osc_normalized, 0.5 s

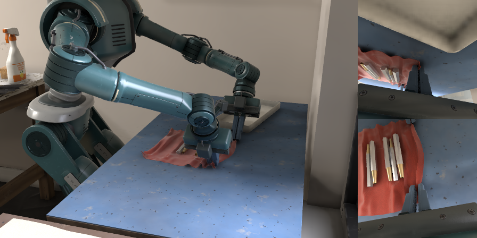R 445 -309 17, 12 56 -82, 98 -21 0, 6. L 502 -124 16, -11 -58 -81, 98 -19 0, 2. Base. Camera 502 -1341 475, -13 94 -32, 99 15 1

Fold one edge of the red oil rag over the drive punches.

[-0.029, 0.004, 0.075, 0.000, 0.000, 0.000, 1.00, -0.047, 0.011, 0.081, 0.000, 0.000, 0.000, 0.99, 0.000, 0.000, 0.000]
